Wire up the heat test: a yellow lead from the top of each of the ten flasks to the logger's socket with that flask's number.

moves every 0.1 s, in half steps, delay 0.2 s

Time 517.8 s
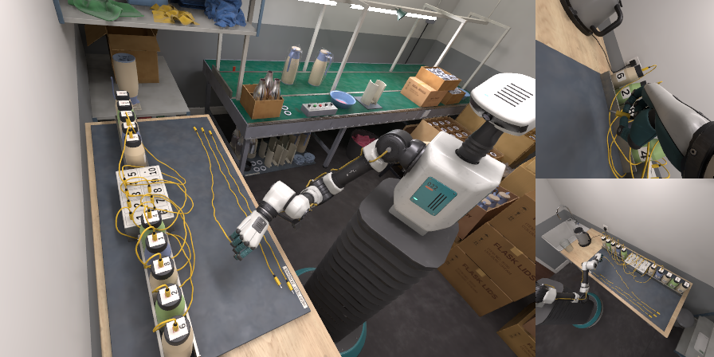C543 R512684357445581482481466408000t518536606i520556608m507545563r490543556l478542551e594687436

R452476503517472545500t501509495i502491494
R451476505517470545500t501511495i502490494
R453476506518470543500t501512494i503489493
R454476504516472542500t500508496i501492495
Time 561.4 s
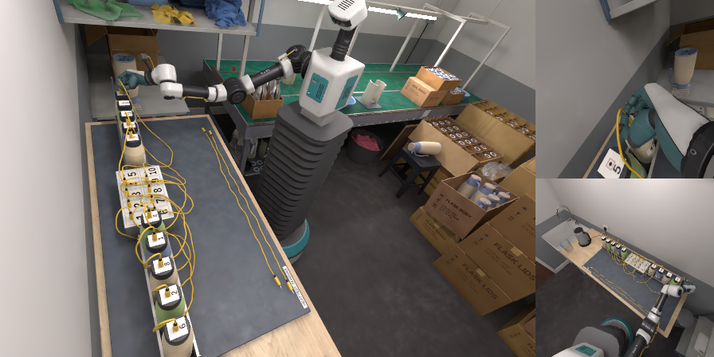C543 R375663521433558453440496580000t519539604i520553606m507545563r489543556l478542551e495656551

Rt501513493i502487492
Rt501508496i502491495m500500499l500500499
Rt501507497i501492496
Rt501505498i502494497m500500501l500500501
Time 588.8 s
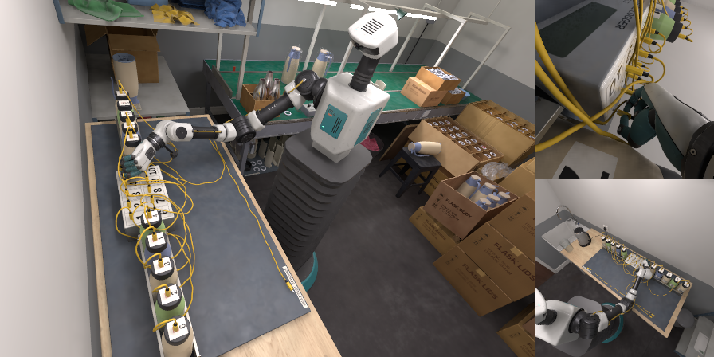C543 R406688428413541472530499405000t518538606i518558608m507545563r490543556l478542551e510672499

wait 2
Rt503520487i504481487l500500501
Rt503523484i505478484
R504506500
R504508500t504523483l501500500
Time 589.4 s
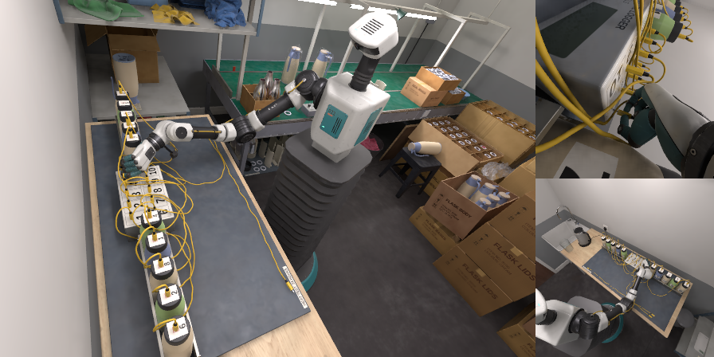C543 R406688428413541472530499405000t518538606i518558608m507545563r490543556l478542551e510672499

R504510500
R504512500
R504514501500500500500
R504514501497500497500
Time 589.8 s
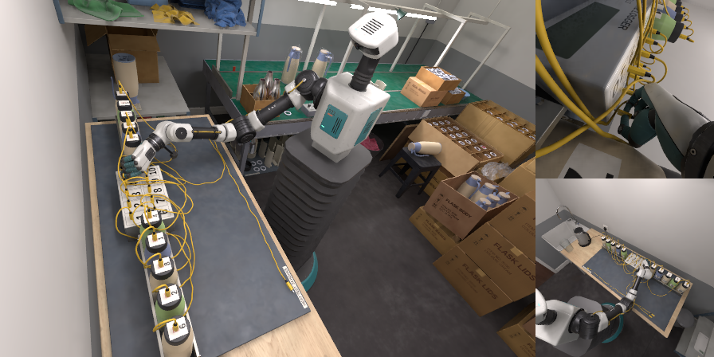C543 R406689428413540472530499405000t517539606i518558608m507545563r490543556l478542551e510672499

R505518504494500498500
R506518502495502502500
R506520500501502509500
R509518499508500512500
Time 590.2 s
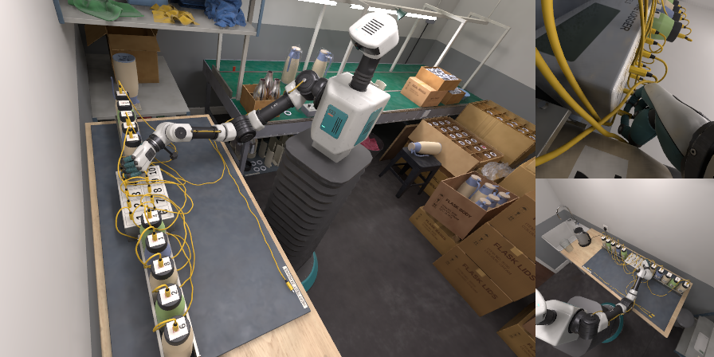C543 R406689428413541471530496405000t517539606i518558608m507545563r490543556l478542551e510672500

R507518498513500505500
R503518497517500496500
R501516498509500488500
R500518500501500485500
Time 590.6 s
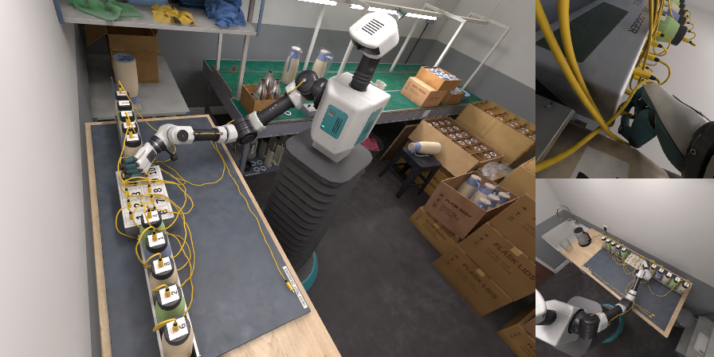C543 R406690428411537473530501404000t517539606i518558608m507545563r490543556l478542551e512673500

R502518501496500494500
R506518502497502503500
R506518502500502504500
hold
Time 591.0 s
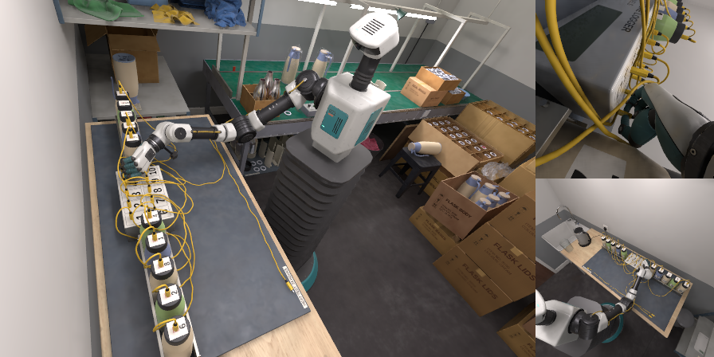C543 R406690428413541472530499405000t517539606i518558608m507545563r490543556l478542551e510672499

hold
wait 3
R504516500
hold
hold
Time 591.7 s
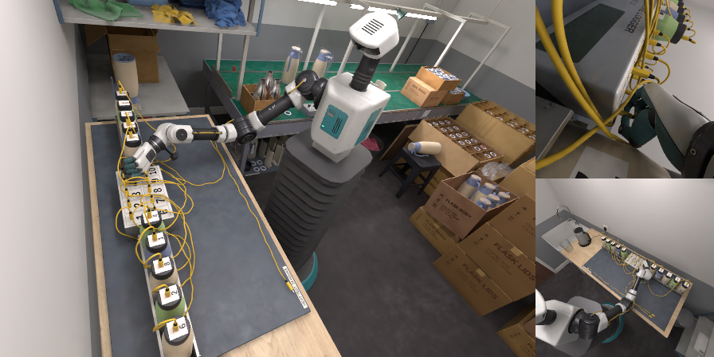C543 R406690428412540473530499404000t516539606i518558608m507545563r490543556l478542551e511673499

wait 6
R504508500
R503500499
R503494499
R503488499
R503488499499500502500
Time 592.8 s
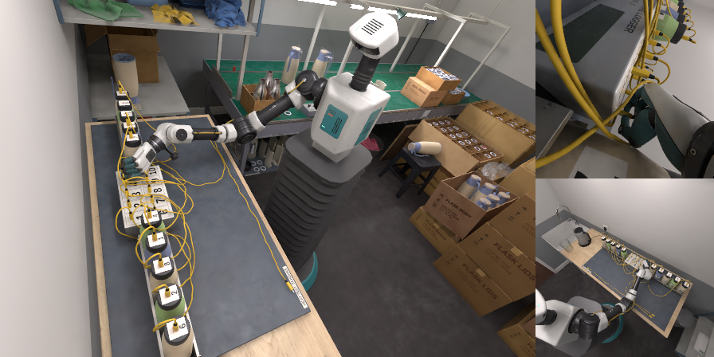C543 R406690428413540473530500404000t517539606i518558608m507545563r490543556l478542551e511673499

hold
hold
hold
R504494500
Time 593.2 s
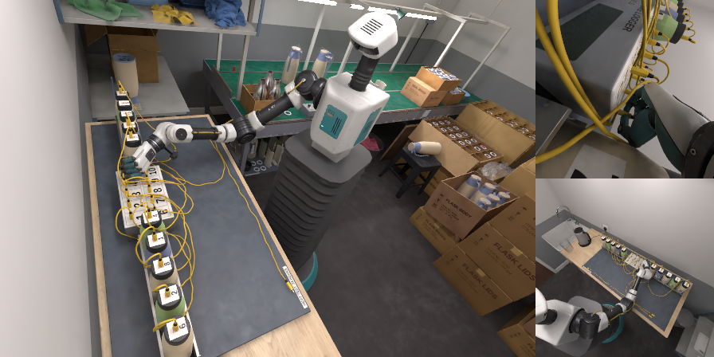C543 R406689428413540473530500405000t518539606i518558608m507545563r490543556l478542551e511673500

Rt502517488i504483488m500499503r500499502l500499501
R504496500t500504497i501494496m500498507r500499504l501498503
R503494499t500494501i500503499m500499507r500498508l501498507
R504490500t499492502i499505500m500499508l500499504
R504484500t499492502i499506500m500498504
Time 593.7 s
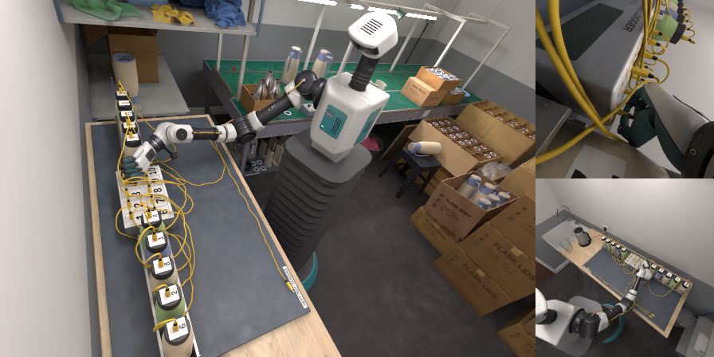C543 R406689428412540472530500405000t518539606i518558608m507545564r490542557l478541552e511673500

R504480500t499494500m500499503r500500502l500500502
R504476500i499505501m499501502r500500502
R504476500
R505478498l501500501
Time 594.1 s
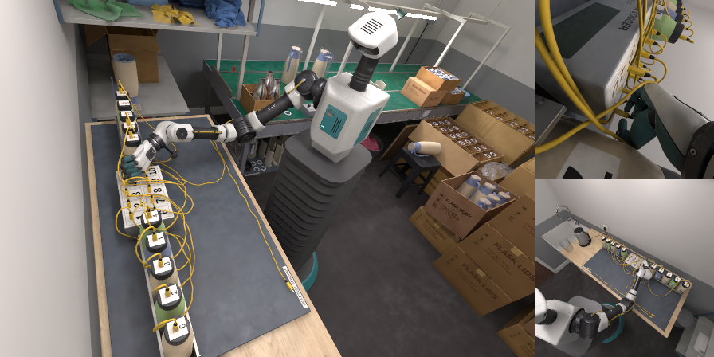C543 R406688428412540473530500405007t517530607i518562607m507542573r490540564l478540557e511673500

Rt500500499l501500501
Rt500501499i499502501
hold
R504494500t500502500
